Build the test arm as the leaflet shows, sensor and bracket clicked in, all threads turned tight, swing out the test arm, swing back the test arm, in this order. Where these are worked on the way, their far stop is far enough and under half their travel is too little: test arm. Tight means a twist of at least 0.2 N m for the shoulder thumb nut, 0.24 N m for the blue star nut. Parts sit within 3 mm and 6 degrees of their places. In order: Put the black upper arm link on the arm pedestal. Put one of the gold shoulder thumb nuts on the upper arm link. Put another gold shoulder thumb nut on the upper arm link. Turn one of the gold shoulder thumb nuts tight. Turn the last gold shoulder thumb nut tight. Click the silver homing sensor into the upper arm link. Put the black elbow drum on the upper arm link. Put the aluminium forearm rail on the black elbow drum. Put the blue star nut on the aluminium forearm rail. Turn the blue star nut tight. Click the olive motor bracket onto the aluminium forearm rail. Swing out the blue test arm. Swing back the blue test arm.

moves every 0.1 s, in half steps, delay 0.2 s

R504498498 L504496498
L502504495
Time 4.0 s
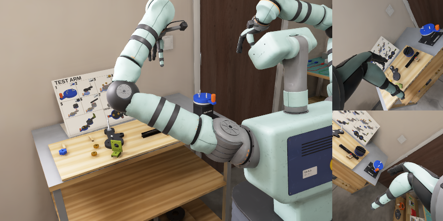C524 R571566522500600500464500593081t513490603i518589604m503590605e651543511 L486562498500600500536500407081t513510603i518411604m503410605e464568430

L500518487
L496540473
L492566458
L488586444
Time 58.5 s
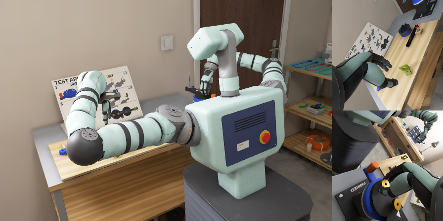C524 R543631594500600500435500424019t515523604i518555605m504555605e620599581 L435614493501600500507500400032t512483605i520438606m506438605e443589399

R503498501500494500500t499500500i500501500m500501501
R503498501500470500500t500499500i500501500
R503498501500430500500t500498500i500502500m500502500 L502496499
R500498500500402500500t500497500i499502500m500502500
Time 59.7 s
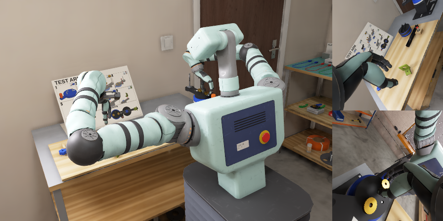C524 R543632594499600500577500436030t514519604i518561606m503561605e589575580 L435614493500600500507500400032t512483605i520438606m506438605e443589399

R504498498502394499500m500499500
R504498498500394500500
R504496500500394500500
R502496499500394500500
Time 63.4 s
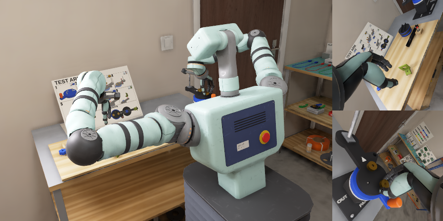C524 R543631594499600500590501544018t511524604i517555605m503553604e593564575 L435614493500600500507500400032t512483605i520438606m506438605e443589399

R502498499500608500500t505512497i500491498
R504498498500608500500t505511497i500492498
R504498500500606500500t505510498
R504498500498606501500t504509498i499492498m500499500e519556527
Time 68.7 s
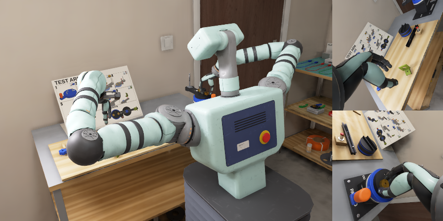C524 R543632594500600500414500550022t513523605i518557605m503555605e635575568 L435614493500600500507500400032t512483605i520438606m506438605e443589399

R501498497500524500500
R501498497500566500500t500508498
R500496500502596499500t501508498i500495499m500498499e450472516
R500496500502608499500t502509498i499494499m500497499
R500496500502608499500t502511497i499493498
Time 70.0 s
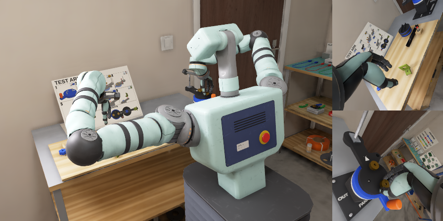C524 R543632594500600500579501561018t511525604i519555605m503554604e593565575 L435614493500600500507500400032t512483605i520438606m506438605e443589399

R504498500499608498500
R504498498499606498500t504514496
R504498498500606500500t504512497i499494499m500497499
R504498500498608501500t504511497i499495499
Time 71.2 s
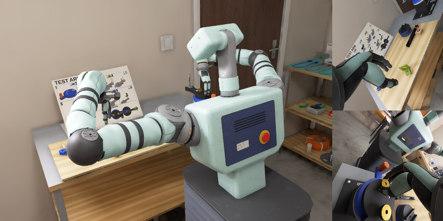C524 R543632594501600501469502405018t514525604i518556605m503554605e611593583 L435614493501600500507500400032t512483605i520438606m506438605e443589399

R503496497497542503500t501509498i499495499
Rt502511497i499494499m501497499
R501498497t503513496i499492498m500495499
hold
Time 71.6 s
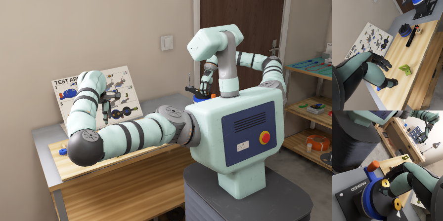C524 R543632594500600500435500424018t513525604i518556605m503555605e620597581 L435614493500600500507500400032t512483605i520438606m506438605e443590399

R501498497500498500500t501507498i500496499m500498499
R501498497500494500500t499500500i500501500m500501500
R504498498500468500500t499499500m501502500
R504498498500428500500t500499500i500502500m501503500
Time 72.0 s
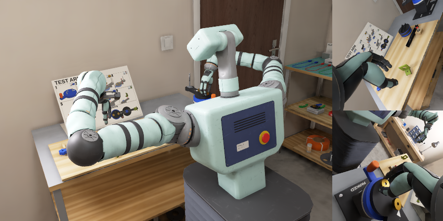C524 R543632594500600500437500422019t513524604i518556605m503554605e620597581 L435614493500600500507500400032t512483605i520438606m506438605e443590399

R502498499500404500500t500498500i500502500m500502500
R499496498500396500500t500497500i500503500m500502500
R499496498502394499500t500497500m500503500
R499496498502394499500t500497500i500501500
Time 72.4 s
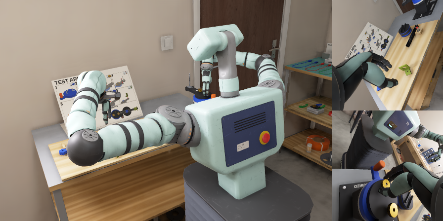C524 R544632594500600500487500401023t513522604i518558605m504558605e605591584 L435614493500600500507500400032t512483605i520438606m506438605e443590399

R501496497502392499500
R503496497502394499500t500498500
R504496498502394499500i500501500
R502496499502392499500
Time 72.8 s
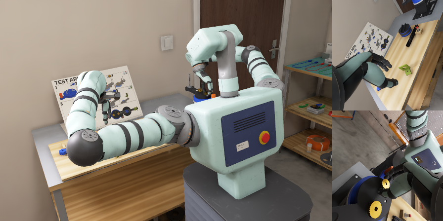C524 R543632594499600500570500428029t513519604i518560605m504560605e591578581 L435614493500600500507500400032t512483605i520438606m506438605e443590399

R502496499502392499500
R504496500502394499500
R504496500502394499500
R502496499500394500500
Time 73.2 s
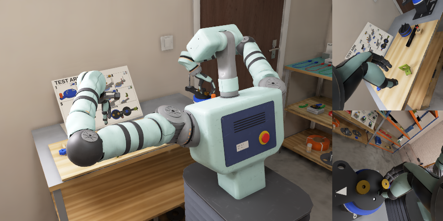C524 R543632594500600500600500492030t513518604i518561605m504560605e588567576 L435614493501600500507500400032t512483605i520438606m506438605e443590399

R502498499500394500500
R502498499500396500500
R502496499501396502500
R504496498501396502500
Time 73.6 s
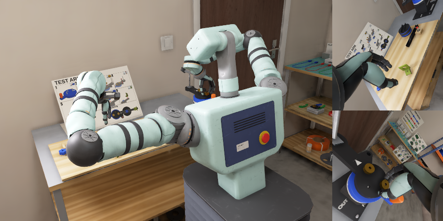C524 R543632594501600500574500567030t513518604i518561605m504560605e597563574 L435614493501600500507500400032t512483605i520438606m506438605e443590399

R504498498498396501500
R504498498498396501500
R504498500499396503500
R504496500499396503500
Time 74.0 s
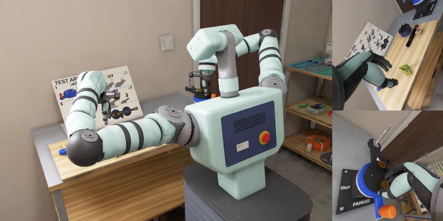C524 R543632594501600500503500600030t513518604i518561605m504560605e616566572 L435614493501600500507500400032t512483605i520438606m506438605e443590399

R504498500498396501500
R504498500498396501500
R503496501499420503500
R501496502500462504500
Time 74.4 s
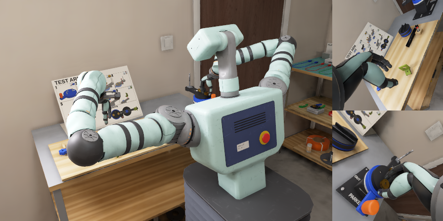C524 R543632593502600500423501564030t513518604i518561605m504560605e633573568 L435614493501600500507500400032t512483605i520438606m506438605e442590399

hold
R503498501498500501500
hold
hold
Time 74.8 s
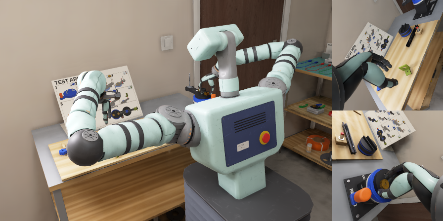C524 R543632594500600501413500550030t513518604i518561605m504560605e635575567 L435614493501600500507500400032t512483605i520438606m506438605e442590399

Rt500505500i500496500m500495500
hold
Ri500496500
Rt500501500i500499500m500499500
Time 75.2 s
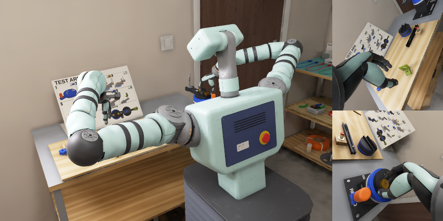C524 R543632594500600500413500550026t513520604i518559605m504558605e635575567 L435614493500600500507500400032t512483605i520438606m506438605e442590399

Rt500506498i500496499m500498499
Rt501511497i500493498m500497499
Rt501514496i500491497m500496498
Rm500497499
R501496497500524500500m500497499
R501496497499568498500i499492498
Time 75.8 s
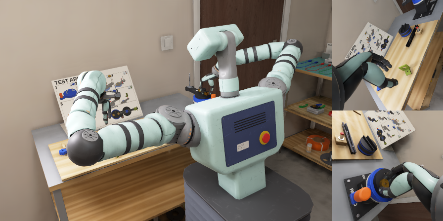C524 R543632594500600500413500550018t513524604i518556605m504554604e635575567 L435614493500600500507500400032t512483605i520438606m506438605e442590399

R499498498500598500500e448468517
R499496498503606501500t503512497i499491498m500496499
R500496500502608499500
R500498500500608500500
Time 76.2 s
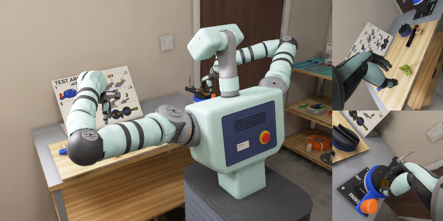C524 R543632594500600499460500592018t512525604i518556605m504554604e626569570 L435614493500600500507500400032t512483605i520438606m506438605e443589399

R500496500502608499500
R500496500501606497500
R500498500502606499500i499494498m500499499
R502498499502608499500t503512497
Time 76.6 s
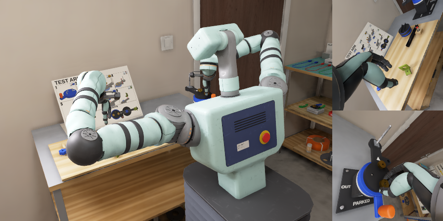C524 R543632594500600499548501587018t512524604i518554605m503553604e605564574 L435614493500600500507500400032t512483605i520438606m506438605e442589399

R502498499499608498500t504511497i500495499
R503498501499608498500
R503498501500608500500t504513496i500493498m500497499
R503498501500606500500
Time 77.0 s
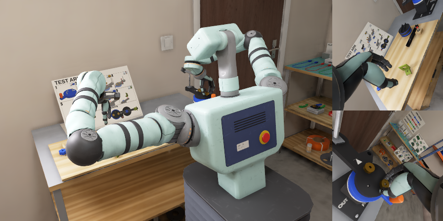C524 R543632594500600500597500524018t512524604i518555605m503554604e590565575 L435614493501600500507500400032t512483605i520438606m506438605e443589399

R504498500500606500500
R504498500500608500500
R504498500498608501500t504513496i499492498
R504498500499608503500
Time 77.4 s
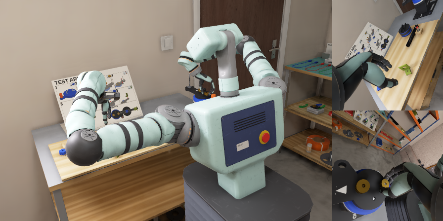C524 R543632594500600500589500455018t512524604i518555605m503554604e587572578 L435614493501600500507500400032t512483605i520438606m506438605e443589399

R504498500500606500500
R506498499498606501500
R505498498499608503500
R505498498499608503500
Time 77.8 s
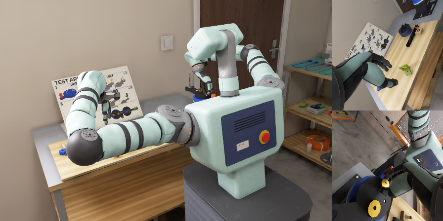C524 R543632594501600501529500404018t512525604i517556605m503554604e598585583 L435614493501600500507500400032t512483605i520438606m506438605e443589399

R505498498499608503500e584558497
R505498498499610503500
R504496498499586503500
R504496498497540503500
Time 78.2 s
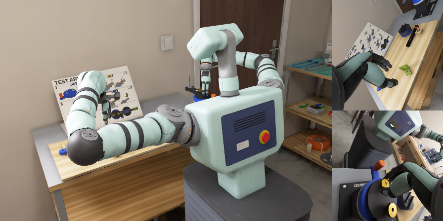C524 R543632594501600501444501417018t512524604i517555605m503554604e616596582 L435614493501600500507500400032t512483605i520438606m506438605e443589399

hold
hold
hold
R503496497500496500500t502506499i500496499m500498500
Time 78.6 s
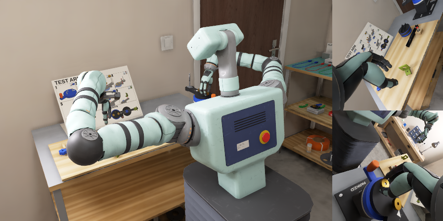C524 R543632594500600500436500423018t512525604i517556605m503554604e620598581 L435614493501600500507500400032t512483605i520438606m506438605e443589399

R503496497500486500500t499500500i500499500m500499500
R504498498500450500500t500499500i500501500m500501500
R504498498500414500500t500499500i500502500m500502500
R502498499500398500500t500498500i500502500m500502500
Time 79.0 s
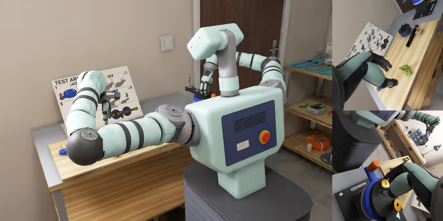C524 R543632594500600500451500413020t512523604i517557606m503555605e616597582 L435614493500600500507500400032t512483605i520438606m506438605e443589399

R499498498502394499500t500497500i500503500m500502500
R499496498502394499500t500497500m500503500
R501496497500394500500
R501496497500392500500t500498500
